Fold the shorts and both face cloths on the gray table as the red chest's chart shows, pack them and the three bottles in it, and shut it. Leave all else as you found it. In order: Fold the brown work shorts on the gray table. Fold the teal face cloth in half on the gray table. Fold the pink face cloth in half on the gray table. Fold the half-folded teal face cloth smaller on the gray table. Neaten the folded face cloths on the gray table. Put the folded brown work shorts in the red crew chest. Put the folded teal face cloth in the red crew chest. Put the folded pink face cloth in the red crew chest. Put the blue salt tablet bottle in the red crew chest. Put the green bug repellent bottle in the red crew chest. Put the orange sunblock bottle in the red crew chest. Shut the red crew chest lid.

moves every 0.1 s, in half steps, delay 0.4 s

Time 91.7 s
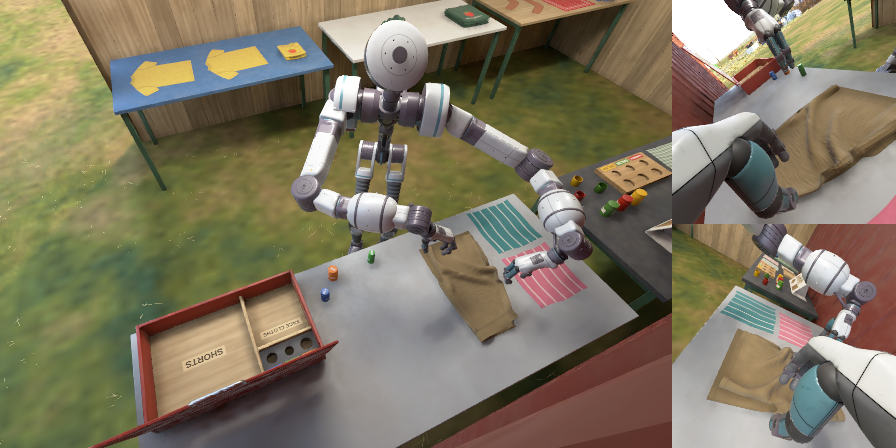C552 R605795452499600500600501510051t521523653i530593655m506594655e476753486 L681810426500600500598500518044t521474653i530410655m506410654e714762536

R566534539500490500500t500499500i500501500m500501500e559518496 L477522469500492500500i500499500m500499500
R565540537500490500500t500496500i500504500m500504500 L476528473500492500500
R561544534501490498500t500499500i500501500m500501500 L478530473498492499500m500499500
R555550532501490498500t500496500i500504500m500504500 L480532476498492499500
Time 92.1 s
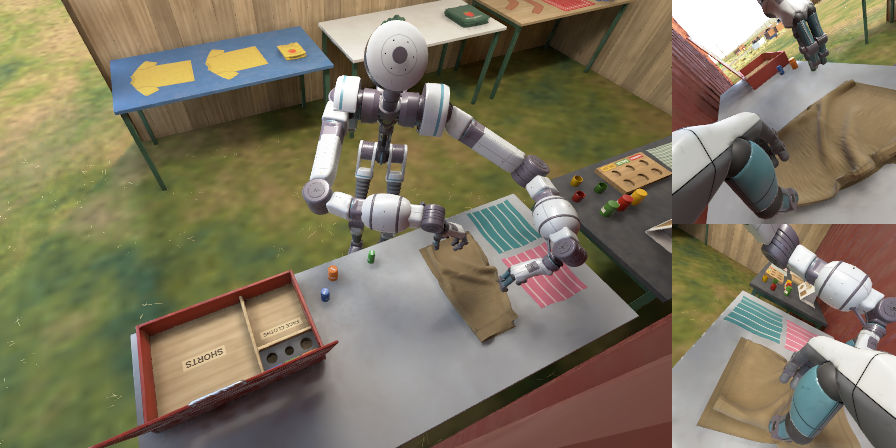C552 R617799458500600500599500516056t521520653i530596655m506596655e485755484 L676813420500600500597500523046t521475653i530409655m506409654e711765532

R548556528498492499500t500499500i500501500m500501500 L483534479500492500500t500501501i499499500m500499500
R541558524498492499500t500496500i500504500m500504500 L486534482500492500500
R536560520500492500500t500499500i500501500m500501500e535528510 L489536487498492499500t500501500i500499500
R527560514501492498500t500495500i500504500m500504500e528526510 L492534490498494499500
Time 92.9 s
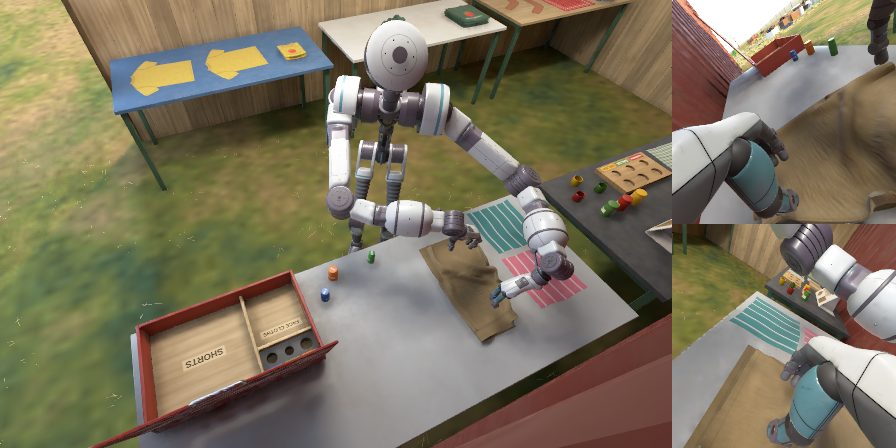C552 R639818471499600500596501529067t521515653i530602655m506602655e506766486 L669825410500600500594500534049t521477654i530407655m506407655e704773526

R503536503t500493500i500507500m500506500 L498522499
R501522502t500490500i500510500m500510500 L498514499
Rt500489500i500510500m500510500 L500504500
hold
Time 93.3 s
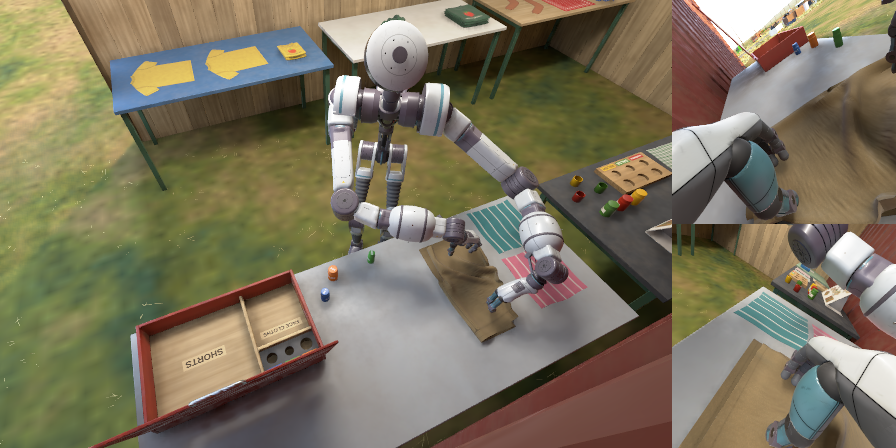C552 R642831473499600501595500532074t521511653i530605655m505605655e510773489 L668832409500600500593500537050t521477653i530407655m506407655e702776525

hold
hold
L500504500
L500506500
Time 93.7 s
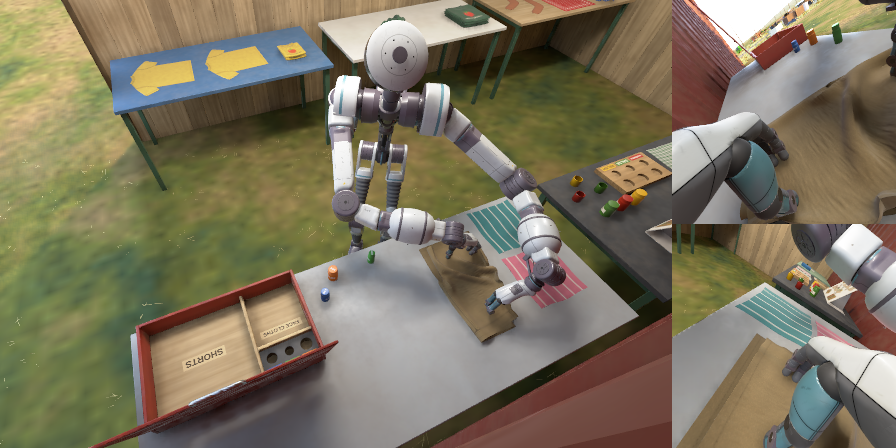C552 R643835473500600500595500532096t521500653i530616655m505616655e510775490 L668835409500600500593500537050t521477653i530407655m506407655e702777525

L500508500
L500508500
L500510500
L500510500
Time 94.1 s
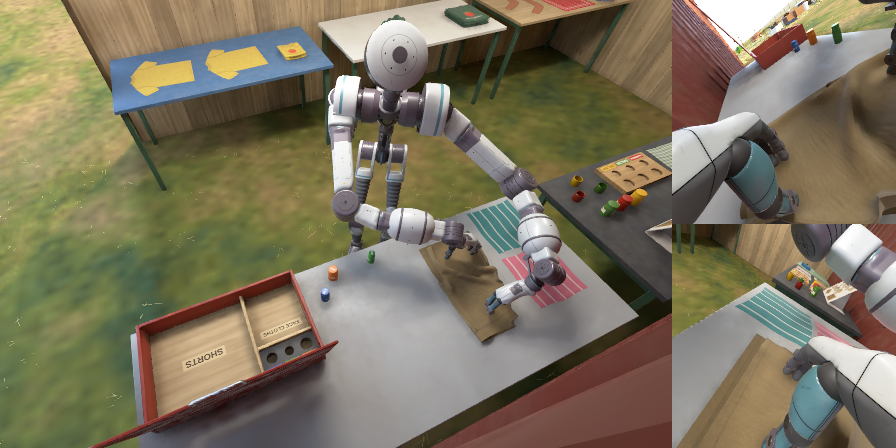C552 R643835473500600500595500532100t521497653i530618655m505618655e510775490 L668835409500600500593500537050t521477653i530407655m506407655e702777525

hold
hold
hold
L500510500
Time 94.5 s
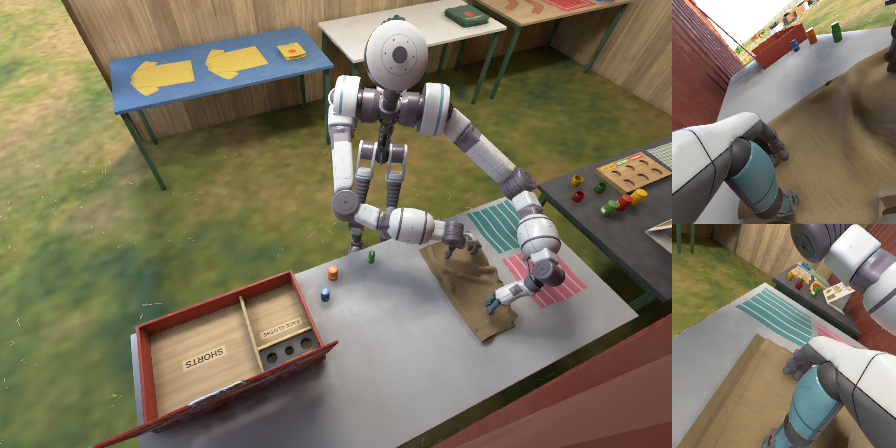C552 R642834473500600500595500532100t521497653i530618655m505618655e510774490 L668836409500600499593500537050t521477653i530408655m506407654e701778525

Li499499500
hold
Lm501499500
hold
Lt501499501
Li500498501
R501502498
R501504498 Lt501499500
L500508500t501499500i500498500m499499501
R501504498
hold
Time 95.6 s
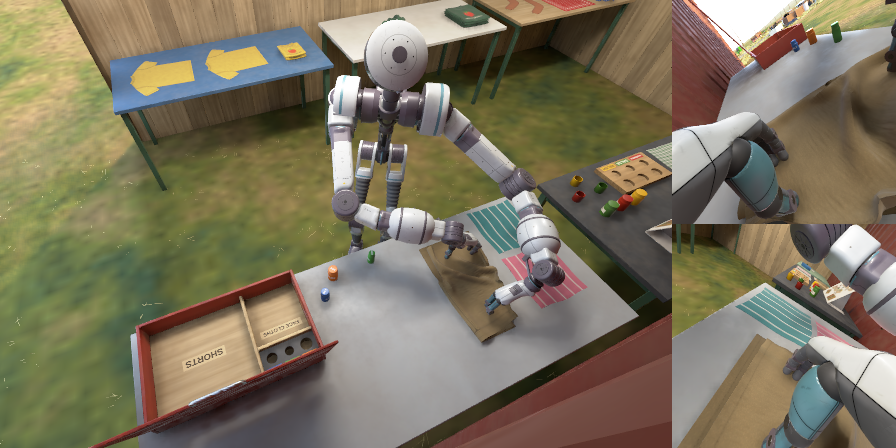C552 R642834473500600500595500532100t521497653i530618655m505618655e510775490 L667836409500600499593500537050t521477654i530407655m506407654e701778525

hold
hold
R500502500
R498502501 Lt501499499
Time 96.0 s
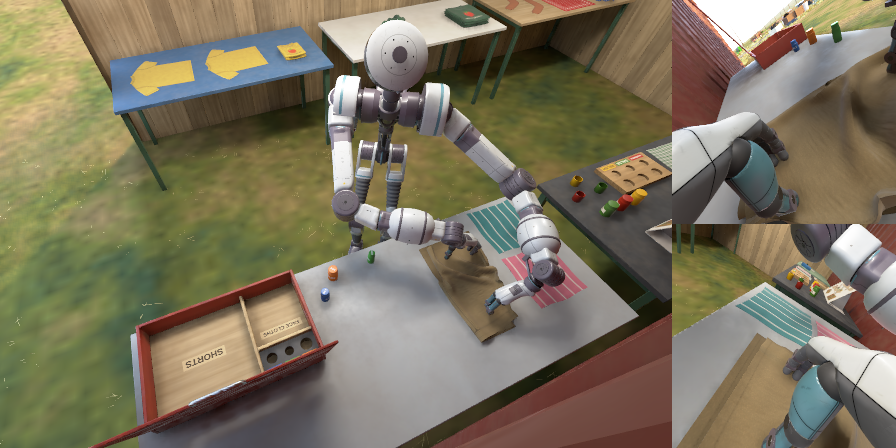C552 R642835473500600500595500532100t521497653i530618655m505618655e510775490 L668836409500600499593500536050t521477654i530407655m506407655e701778525

R495504505
R494504507 Li501498500
R494504507
R494502507 Lt501500500m501500500
R494504507m501501500
R493504509 L500508500
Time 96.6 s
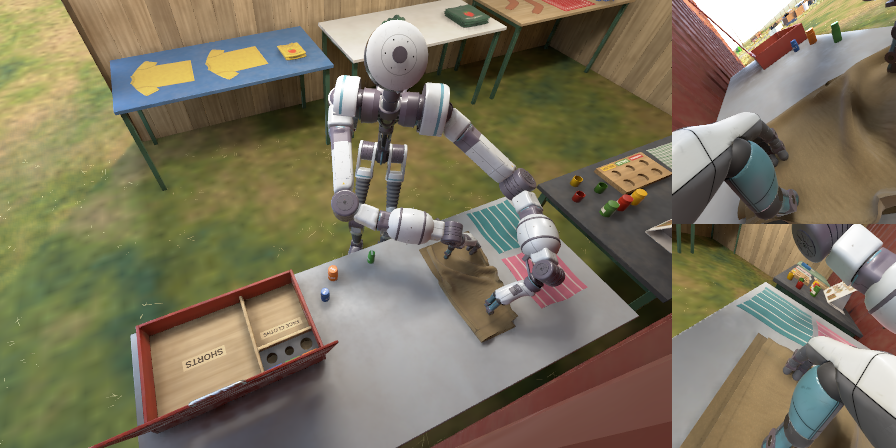C552 R642835474500600500595500532100t521497653i530618655m505618655e510775490 L668836409500600499593500536049t521477653i530407655m506407655e701778525

R492502508
R492502508 Lm499500500
R493502509i500500499 Lt500500501i499499501
R493502509 L500510500
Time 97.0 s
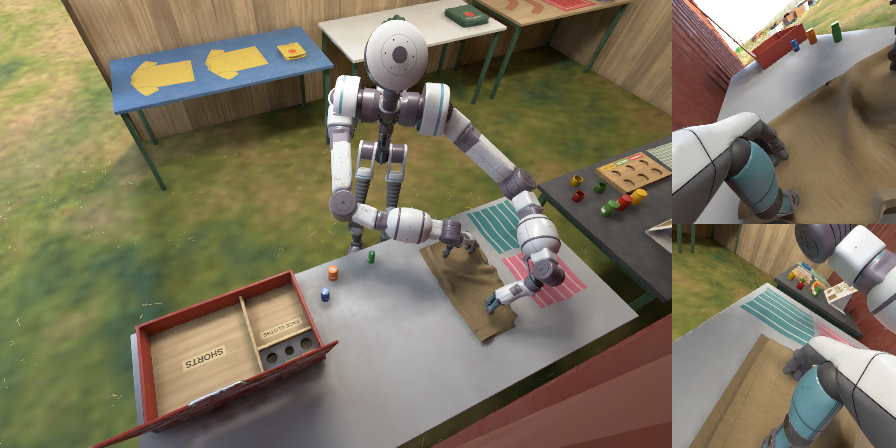C552 R641836475500600500595500532100t521497653i530618655m506618655e508776490 L668836409500600499593500537050t522477653i530407654m506407655e701778525

R493502509t501503500m500499500
R494504507t501507501i500497501m500497500 Li500498500
R495504505t501506501 L500508500
R495502503t500503500i500498501
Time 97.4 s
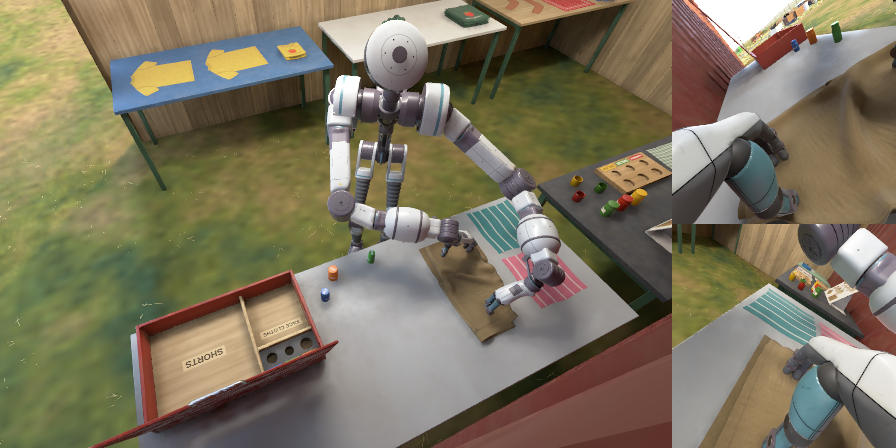C552 R639836477500600500595500532101t521497653i530618655m506619655e506776490 L668836409500600499593500537049t522477653i530407655m506407654e701778525

R497502503
R498502501t500499500 Lt500501500
hold
Li500498500
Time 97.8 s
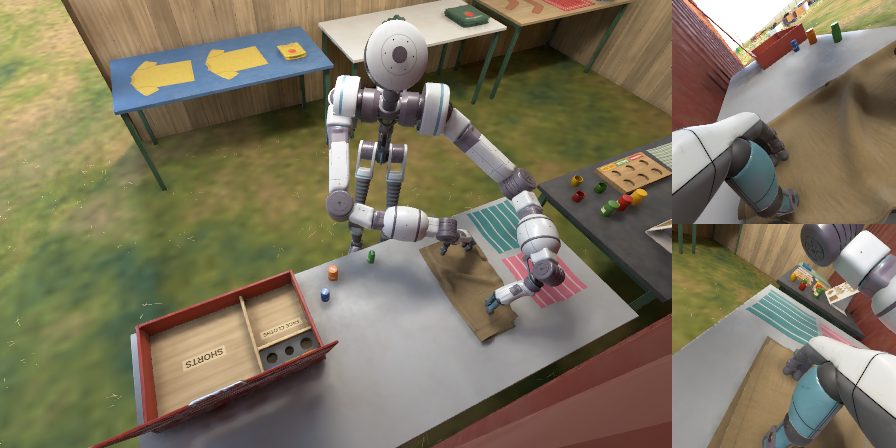C552 R638836479500600500595500532094t521503654i529616655m506617654e504777490 L667836409500600499593500536049t522477654i530407655m506407654e701778525

Lt500501499
R500502500501500498500t500499499i500500499 Lm500499500
R498500499502500492500
R499500498505500489500
R499500498505498489500t501500500m500498500 L500508500
R499502498505500491500t501501500i500499500
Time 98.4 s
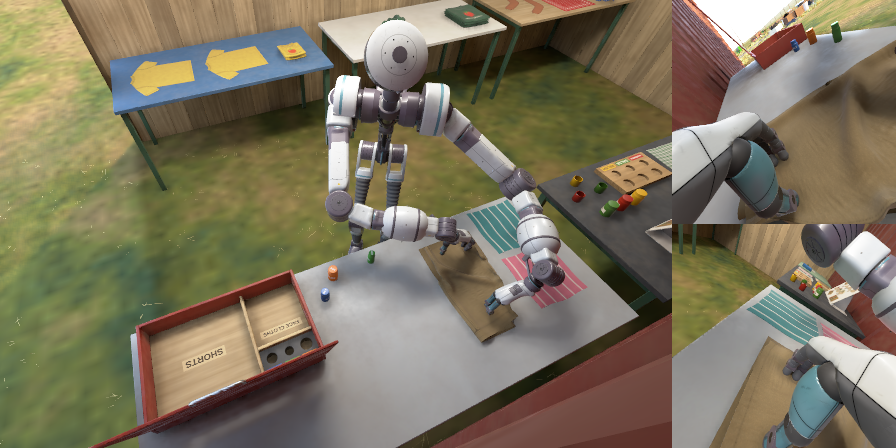C552 R637836479500600500595500532094t521502654i529616655m506617654e503777491 L667836409500600499593500537050t521477653i530407654m506407654e701778525

R500504500502500494500t501499500i501500500m499500500 Lt500500501
R498506499t501497500i500503500m500503500 L502510501m501500500
R498504501t501496500
R494504500
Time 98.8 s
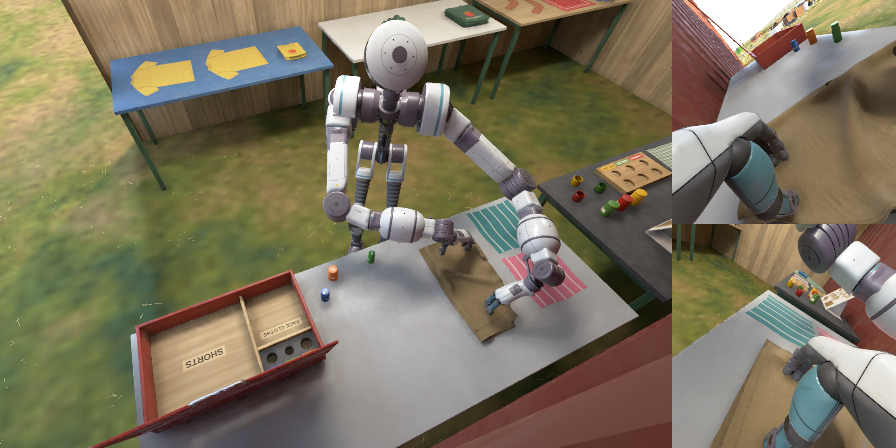C552 R637835479507600503594493532095t521501653i529616654m506616655e501780492 L667836409500600499593500537050t521478653i530407654m506407654e701778525

R491504502t502496500 L501510498
R489504503
R489504503
R489504503 Lm499500501
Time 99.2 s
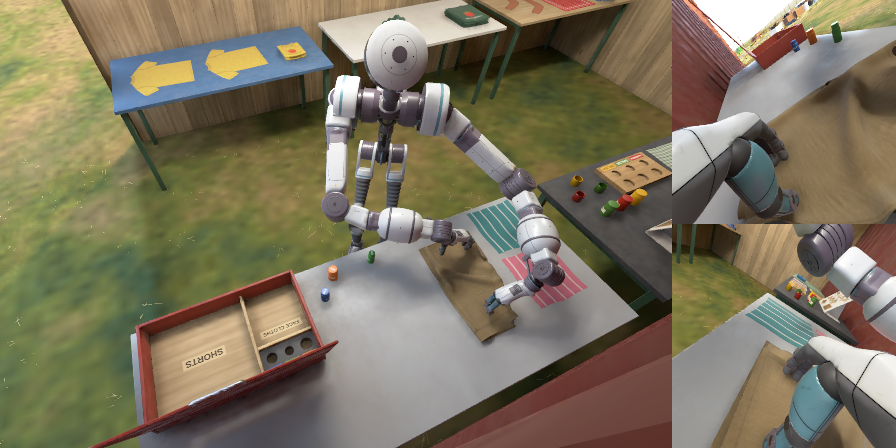C552 R637835479508600503594492532098t520499653i530618654m506617655e500781493 L668836409500600499593500537050t521477653i530407654m506407654e701778525

R489504503
R488504505t503498501
R488504505 L500508500i500499501
R491504504 Lm500499500
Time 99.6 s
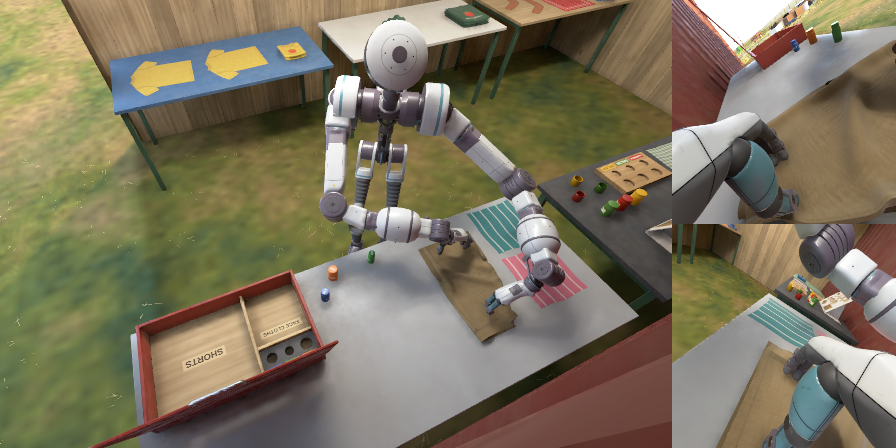C552 R635835480508600503594491532101t520497653i530618654m506618655e497781493 L668836409500600499593500537050t522477653i530407654m506407654e701778525

R493504502t504499500
R494504500
R496504501
Rt504498499
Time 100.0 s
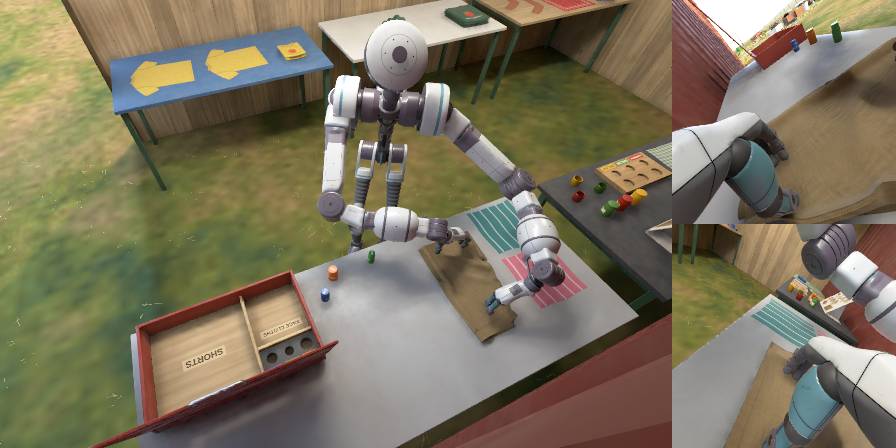C552 R633835481508600503594491532101t520497654i530618654m506618655e495781493 L667836409500600499593500537050t521477653i530407655m506407655e701778525

Li500498500
Rt505498499
R501494498t502500500i500498500m500498500 L502502501502498499500
R499476498t501502501i500497501m500499500 L502490501502492499500
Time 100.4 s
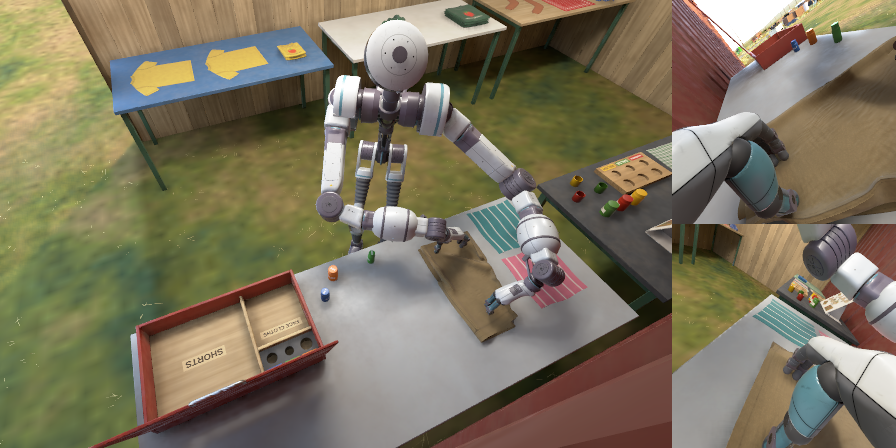C552 R632835482508600503594491532100t520498654i530618654m506618655e494781493 L667836409500600499593500537050t521477653i530407655m506407655e701778525

R497456495t500510501i500493501m500497500 L502474501501488498500t500501500
R493444494500502500500t499504500i500497500 L501460502500488500500
R490438491500508500500i500497500m500495500 L503452505500486500500t500500499i500501500m500501500
R485434486501514502500t500499500i500501500m500499500e478460483 L507448506500486500500t500499500
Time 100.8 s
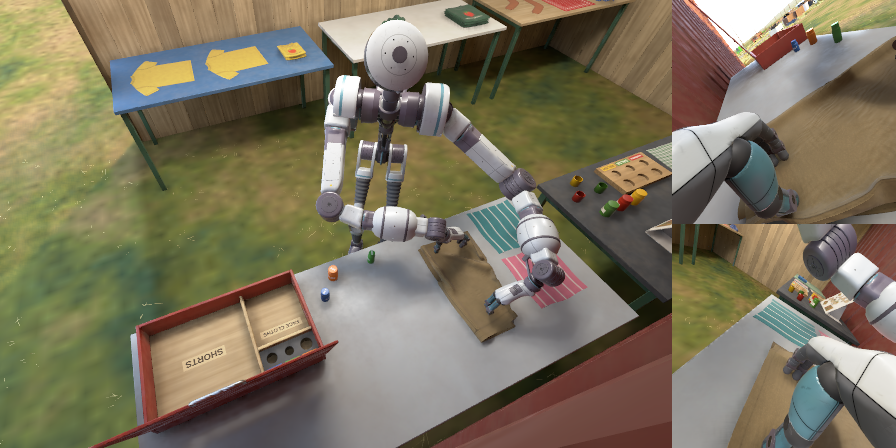C552 R632834482508600503594491532100t522497653i530617654m506617655e494781493 L668836409500600500593500537050t521477654i530406655m506406655e702777526

R479430478501518502500t500510501i500494501m500496500e471454484 L508446508500484500500
R473432472501520502500t500502500i500498500m500498500 L511444511500484500500
R464434465499522502500t500502499i500498499m500495500 L514442516500484500500
R457438459499524502500t500499499i500499499m500496500 L517442519500484500500
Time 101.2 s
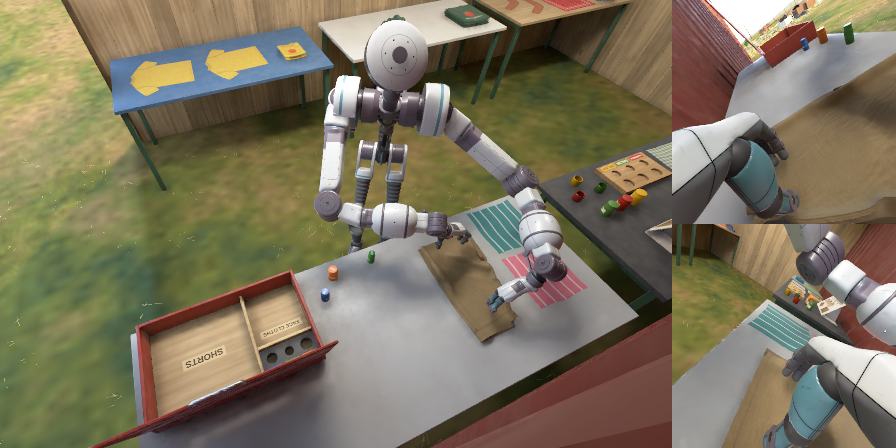C552 R630823480508600503595491529091t522502653i529613655m506613655e491775491 L668828409501600500589499546051t521477653i530406655m506407655e706773529

R451440453499526502500t500502500i500497500m500495500 L520442524499484502500
R445448450501526502500i500498500m500499500 L526444528499482502500
R443452445501526504500t500511500i500493500m500497500e451460499 L529448531502482501500
R441458444501526504500t500502500i500498500e452462501 L530450533502484501500
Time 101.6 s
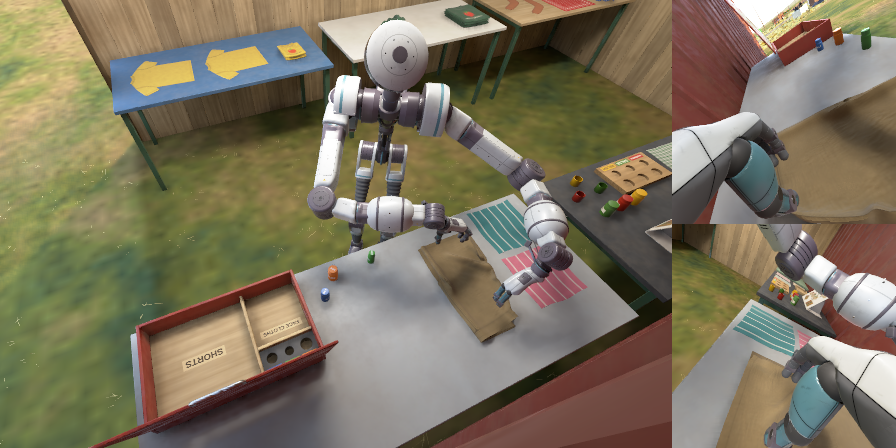C552 R624809474507600502599493514083t522506653i529610655m506610655e483766488 L671816412501600500583499556050t521477653i530406655m506407655e712767534

R439462442499526502500t500503500i500495500m500495500e451466503 L534452536500484500500e539426548
R437470441499526502500i500498500m500499500 L535456537500484500500e538414552
R439474442501526504500t500510500i500493500m500497500 L537460539500484500500
R439476442501526504500t500501500i500498500 L537462539500486500500
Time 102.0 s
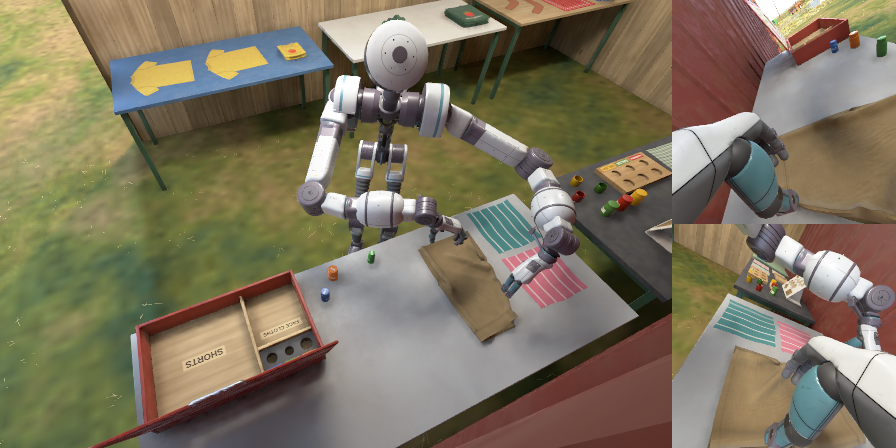C552 R613798464505600501600495496073t522512654i529605655m506606655e473759488 L676805418501600501575499566050t521477653i530406655m506407655e719756543

R443482445499526504500t500503500i500497500m500495500 L535470539502488501500
R444484447499526504500t500503500i500496500m500498500 L532472536501488502500
R449486451499524502500t500510498i500492499m500497499 L530474533499490502500
R453488454499522502500t500501500i501500500m500498500 L530478533500494500500
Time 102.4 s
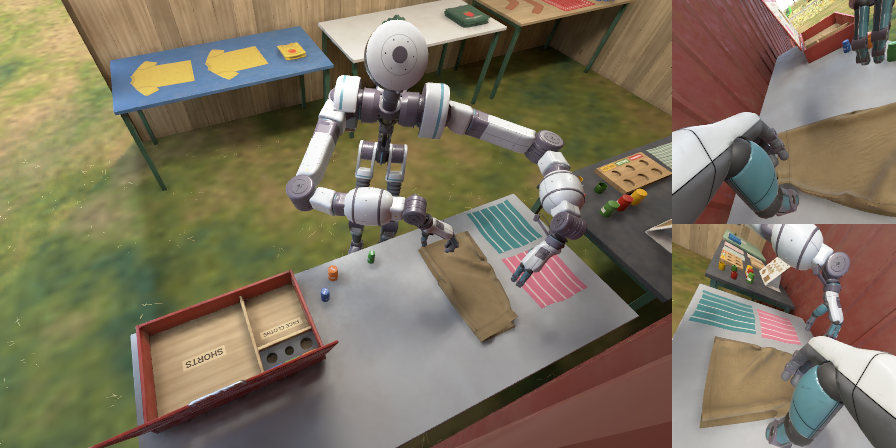C552 R602792453504600501598496480068t522514654i529601655m506604655e466755489 L682797425501600500568499573050t521477653i530406655m506407655e725742551

R457492459499522502500 L529484531500496500500
R465494463499520504500e481482503 L528486526
R476496475499514504500t500498500 L521490520
R487496486499508502500
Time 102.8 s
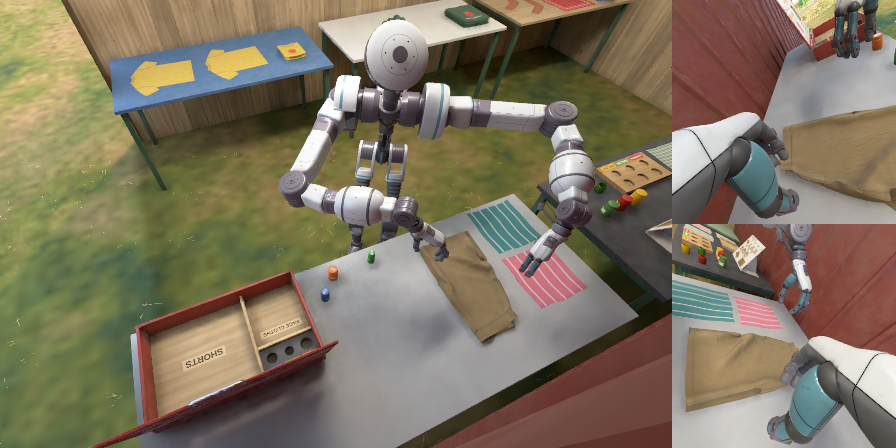C552 R589788441502600501592498460054t522522653i529594654m506599654e458751492 L689790433500600500562499579050t521477653i530406655m506407655e727707559

hold
hold
R500502500
hold
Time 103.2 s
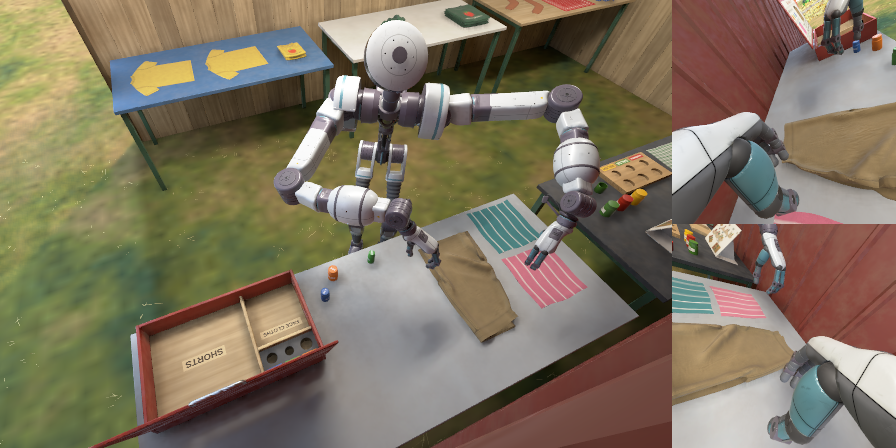C552 R583787435501600500586500450060t521518654i530598655m506598655e455749492 L694788438500600500561500580050t521477653i530406655m506407655e726700563

E498501
E482502
E456503
E433504
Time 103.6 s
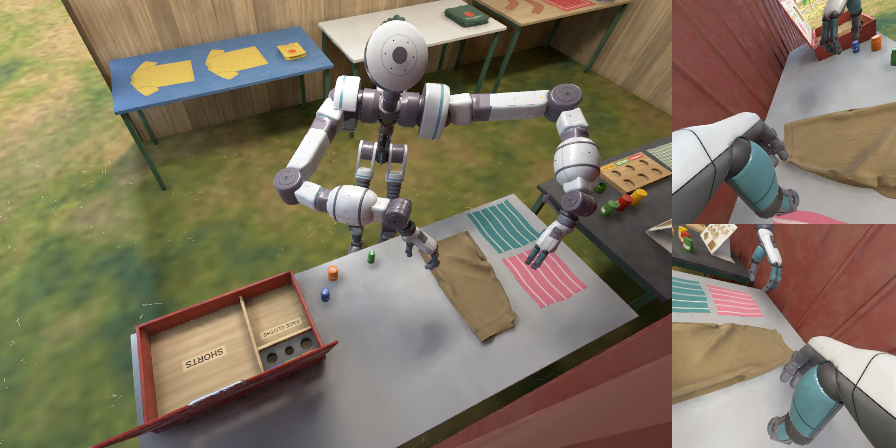C552 R582787434501600500586500449060t521518653i530598655m506598655e455749492 L694788438500600501561499580050t521477653i530406655m506407655e726700563

E427504
E446503
hold
hold
hold
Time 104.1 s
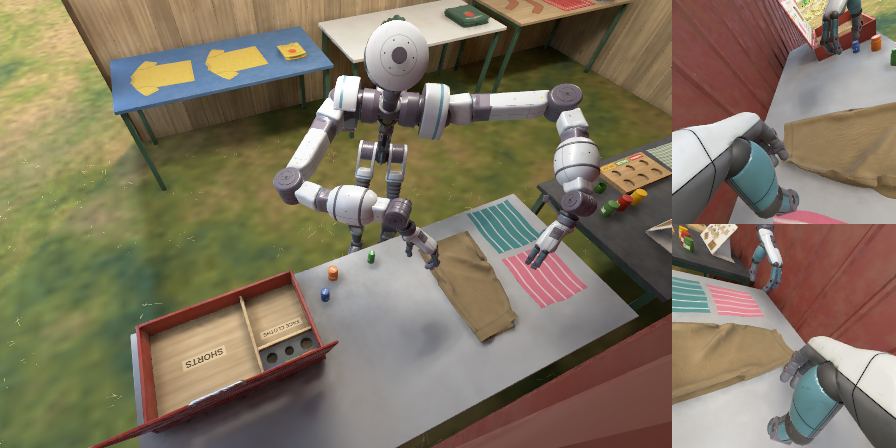C552 R582787434501600500586500449060t521518653i530598655m506598655e455749492 L694788438500600501561499580050t521477653i530406655m506407655e726700563

hold
hold
hold
hold
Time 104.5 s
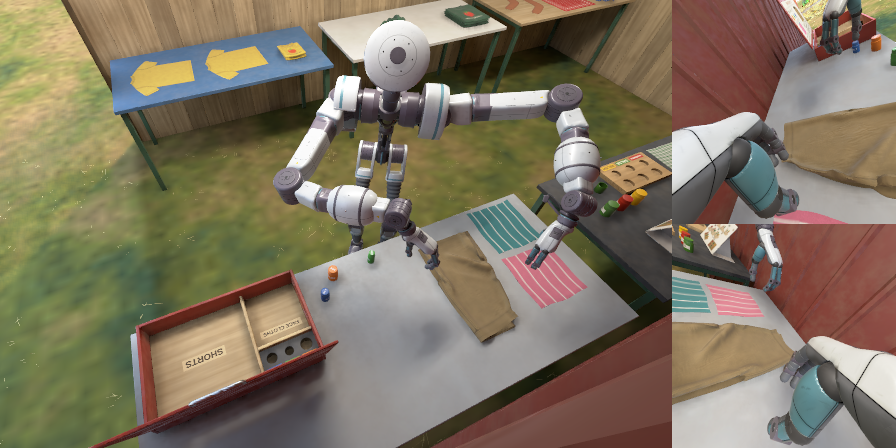C552 R582787434501600500586500449060t521518653i530598655m506598655e455749492 L694788438500600501561499579050t521477653i530406655m506407655e726700563

R492500498 L492500494 B499501502
R478500495500502500500 L479500487500502500500 B498503505
R468500494 L467502480500504500500 B497506508
R464500494500504500500 L461502478500504500500 B496508509
R466500493 L465502477500504500500 B495508509
R472500493500504500500 L471500483 B496506508
R482500496 L482498490500502500500 B498504505
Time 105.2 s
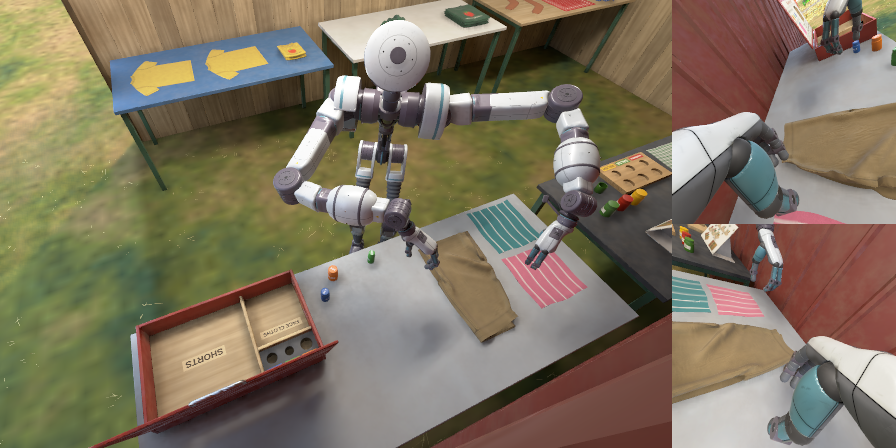C552 R581787434501600500586499449060t521518653i530598655m506598655e455749493 L693787438500600501561499580050t521477653i530406655m506407655e728703563

L490498496
hold
hold
hold
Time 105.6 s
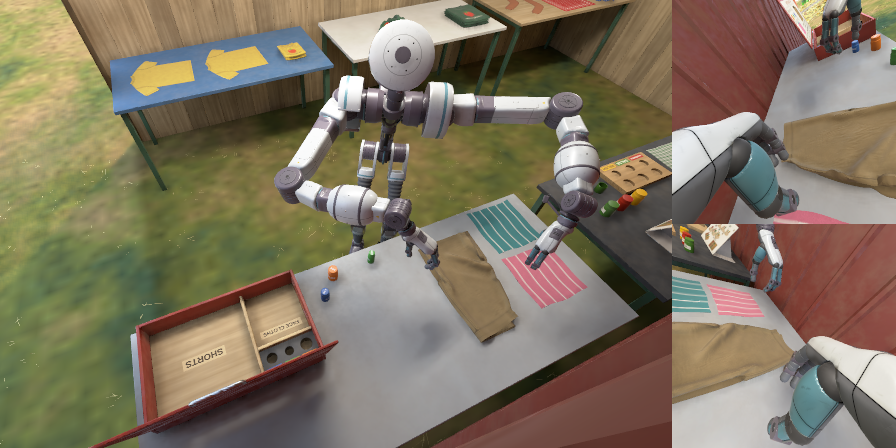C552 R583787435501600500586499449060t521518653i530598655m506598655e456749494 L694788438500600501560499580050t521477653i530406655m506407655e733711565

hold
hold
hold
L500500498
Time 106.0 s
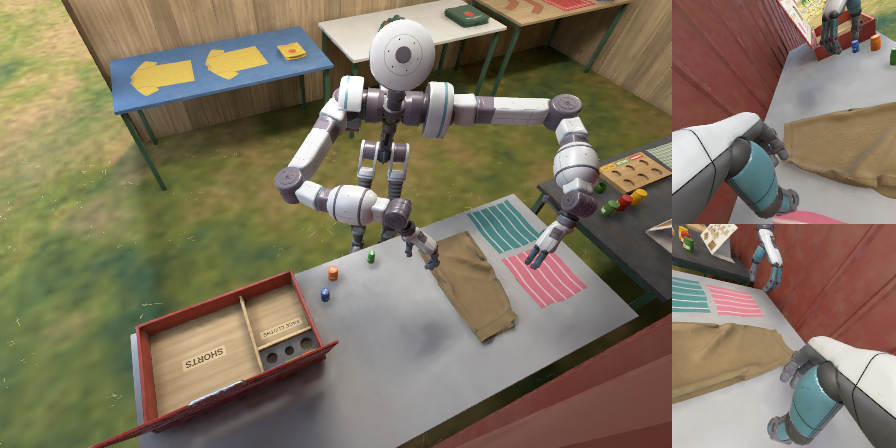C552 R582787434501600500586499449060t521518653i530598655m506598655e456749494 L694788438501600501561499579050t521477653i530406655m506407655e733712565

hold
hold
R492500502500508500500 L484500500500498500500
R484502504500518500500t500501500i500499500 L466502501500494500500
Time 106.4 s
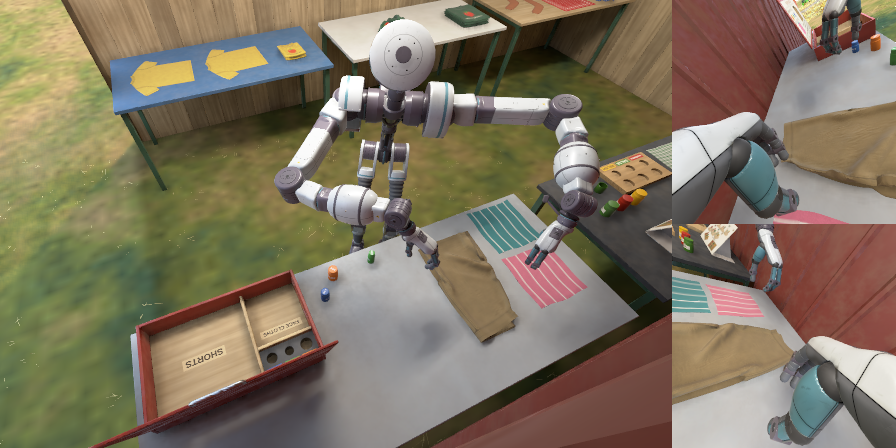C552 R582787434501600500586499449060t521518653i530598655m506598655e456749494 L694788438500600501561499579050t521477653i530406655m506407655e733712565

R476502506500524500500m500499500 L452502501500492500500
R472502506500524500500 L446502499500492500500
R470502506500524500500 L442502499500494500500
R470504508500526500500t500501500i500499500m500499500 L440504499500494500500e502524492
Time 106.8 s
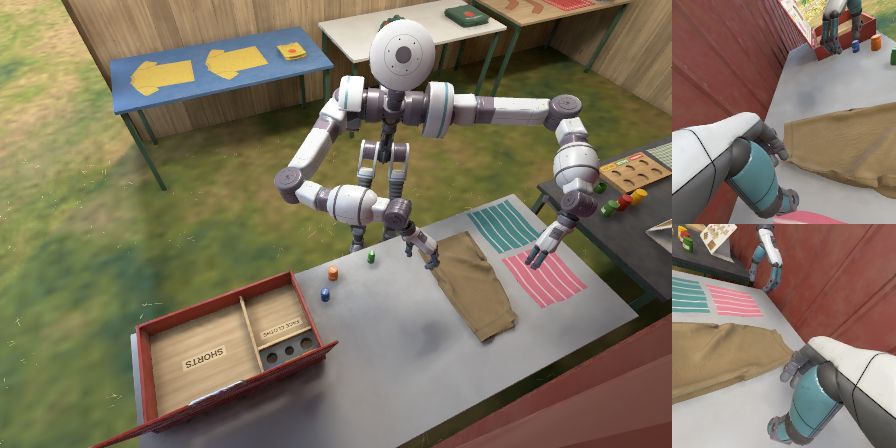C552 R582787434501600500585499448060t521518653i530598655m506598655e456749494 L693788438500600501560499580050t521477653i530406655m506407655e733712565

R472504508500526500500t500504500i500498500 L442504499498492500500e496486484
R470502508500524502500t500501500i500499500 L444502499498492500500e492454480
R468504508500522502500 L440502499500492500500e486440468
R466504508500526500500m500499500 L432502497500492500500e481430464
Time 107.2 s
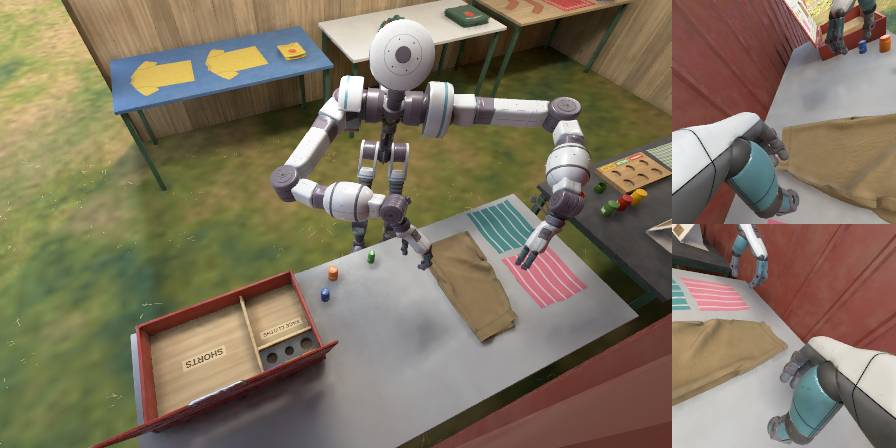C552 R576788436501600500574499432058t522519653i530597655m506597655e450750498 L681788438501600501556499583050t521477653i530406655m506407655e733717563

R462504509500530500500 L424502497498492502500e473422454
R458506511500530502500t500501500i500499500m500499500 L420504499498492502500e469422452
R458502511500530502500t500501500 L418502499500492500500e465430447
R458504511500530500500t500504500i500497500m500499500 L418504499500490500500e461438443
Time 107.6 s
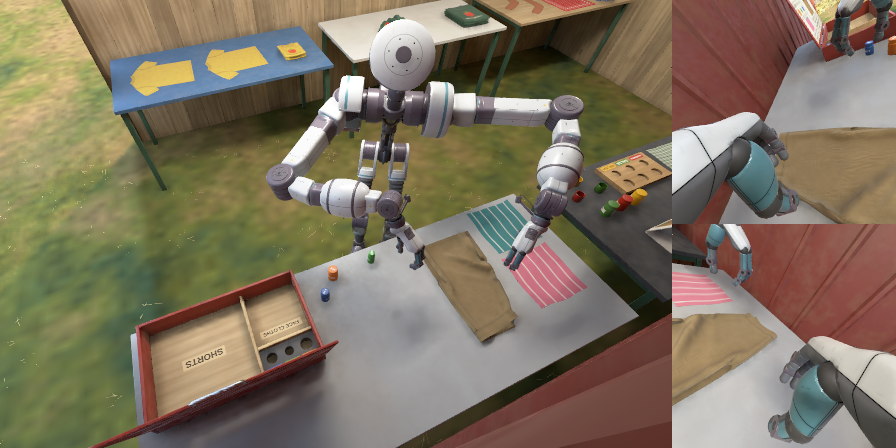C552 R570788438501600500561500421056t522520653i530596655m506597655e445750500 L669789437501600501551499586050t521477653i530406655m506407655e730705557

R460504509500530500500t500501500i500499500 L418506499500490502500
R460504509500530502500e482498512 L418504499498492502500
R460504511500528502500m500499500e484496512 L422504499498492500500
R462504511500526502500t500501500i500499500e484498512 L424502499498492500500
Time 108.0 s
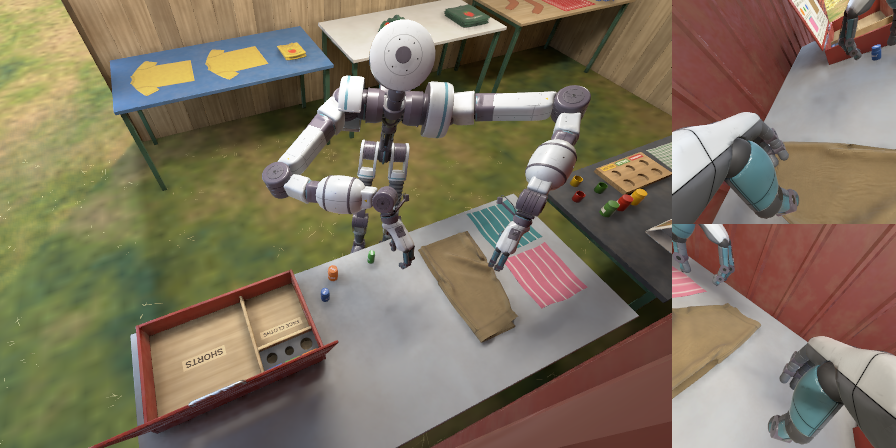C552 R561789440501600500542500409055t522521653i530595655m506596655e441751504 L653789437501600501545499589050t521477653i530406655m506407655e722690545

R462506511500526502500t500501500m500499500e486502512 L426504499500492502500
R464504509500524502500 L430502497500492502500
R468504508500520500500 L436504499500494502500
R470504506500514500500 L442504499500496500500
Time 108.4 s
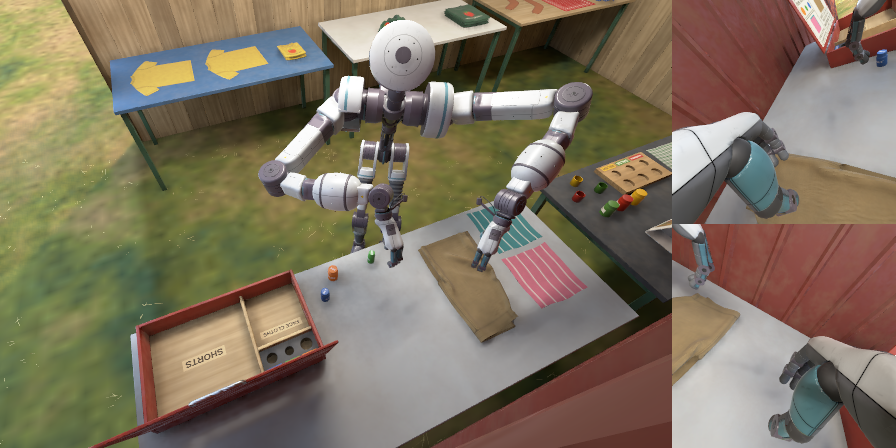C552 R553790442501600500522500403052t522522653i530594655m506595655e437751507 L636790437501600500540500592050t521477653i530406655m506407655e715683534

R472504508 L446502499
R476502506 L452502499
R482502504 L462502501
R490500502 L478502500
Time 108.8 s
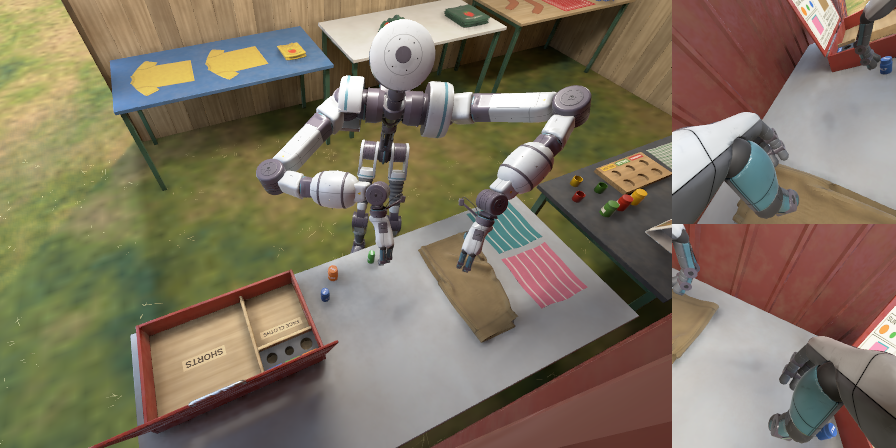C552 R547791443500600500508500400051t522522653i530593655m506594654e435752509 L624791437500600500535500594050t521477653i530406655m506407655e710681527

L494500500
hold
hold
hold
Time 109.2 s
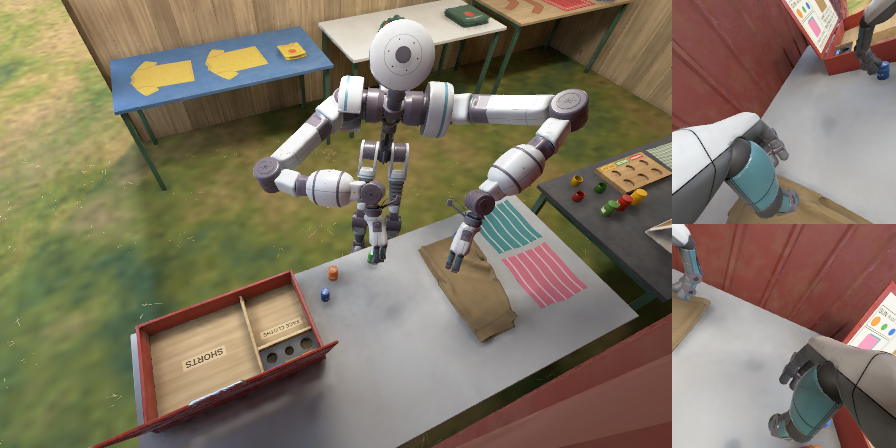C552 R541791444500600500505500400051t522523653i530593655m506594654e431752512 L613791436500600500535500594050t521477653i530406655m506407655e704680519

hold
B499501502
B497505506
B494511513
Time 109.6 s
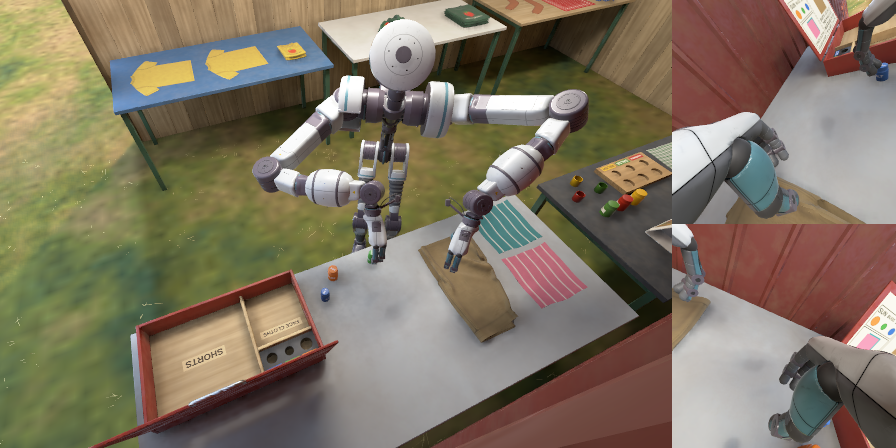C552 R541791445500600500505500400051t522523653i530593655m506594654e431752512 L613791436500600500535500594050t521477653i530406655m506407655e704680519

B491516519
B488520526
B485525531
B483529536
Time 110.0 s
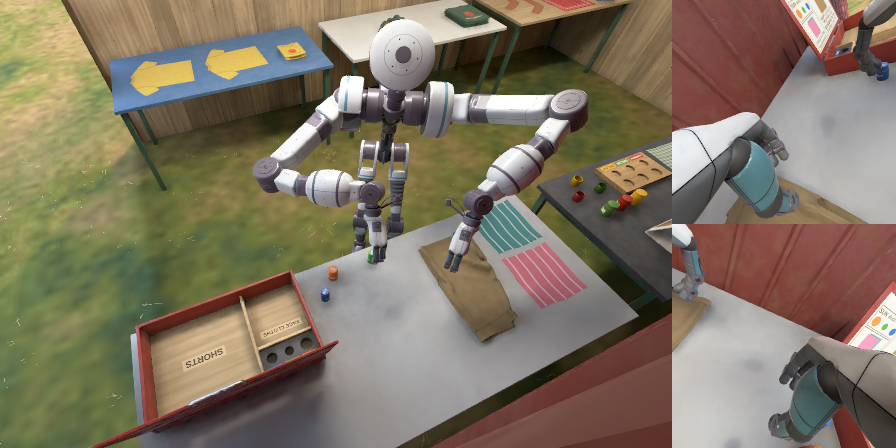C552 R543792445501600500506500400051t522523653i530593655m506594654e435752511 L615791437500600500534499594050t521477653i530406655m506407655e708680522

B481532539
B479534543
B477536546
B476537548
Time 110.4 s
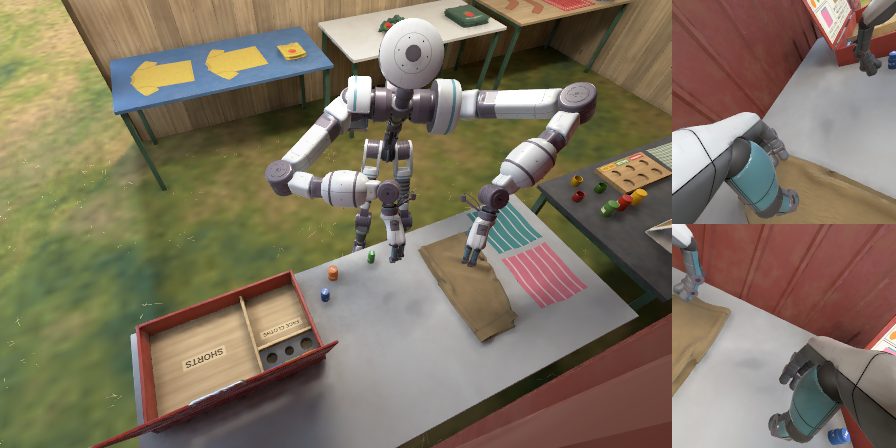C552 R566792448500600500514500401051t522523653i530593655m506594654e453752505 L638791446500600500526500596050t521477653i530406655m506407655e725680539

B476538549
B476539549
B477538549
B477537547
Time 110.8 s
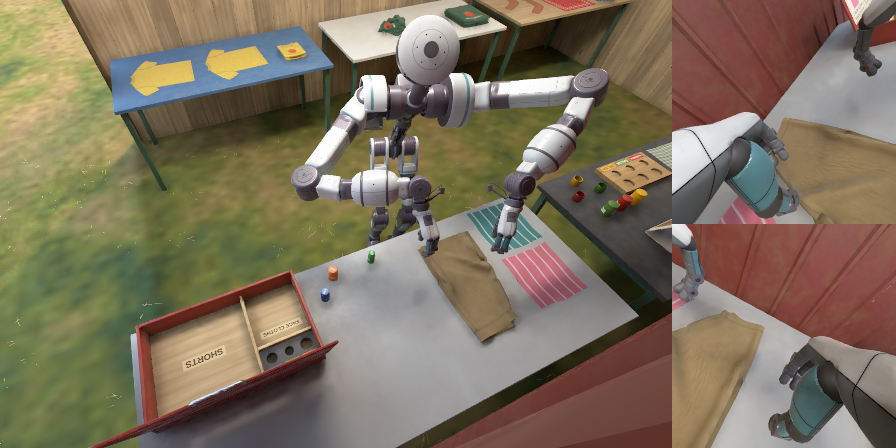C552 R596792455500600500524500403051t522523653i530593655m506594654e475752501 L668792461500600500516500599050t521477653i530406655m506407655e742680560

B478535545
B480533541
B482530538
B485526533
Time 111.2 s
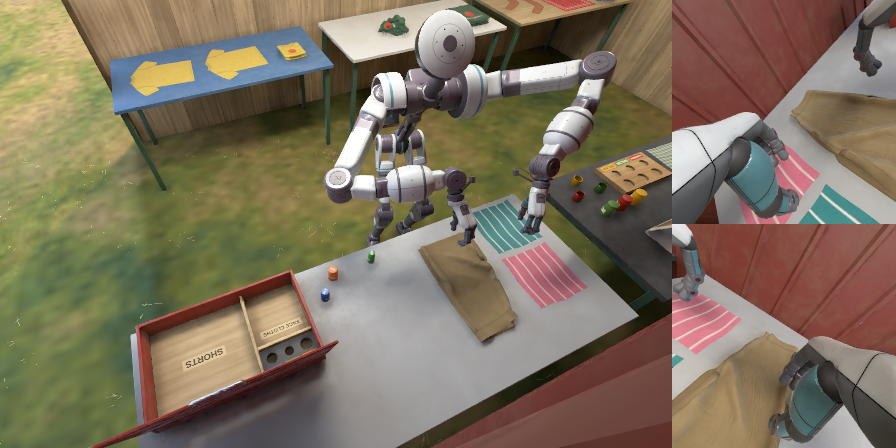C552 R638791471500600500539500408051t522523653i530593655m506594654e515752497 L708792489500600500500500600050t521477653i530406655m506407655e768680602

B487522528
B490517522
B492513516
B496508510
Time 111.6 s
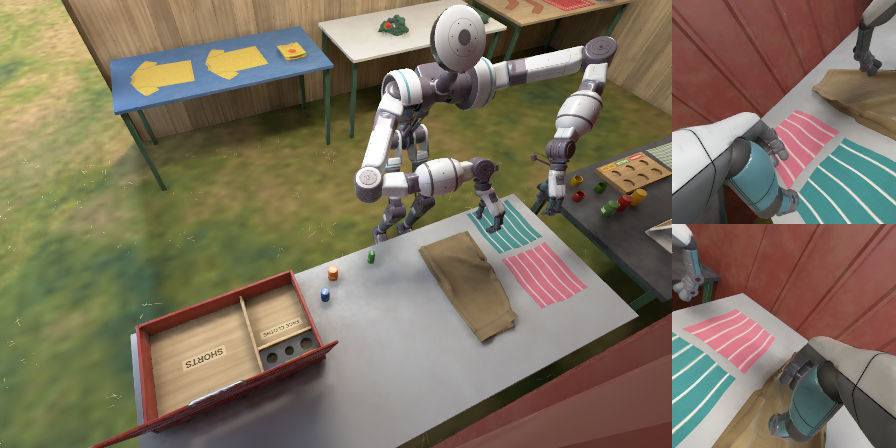C552 R667791488500600500550500413051t522523653i530593655m506594654e541752499 L735791513500600500489500599050t521477653i530406655m506407655e780680631

hold
hold
hold
hold
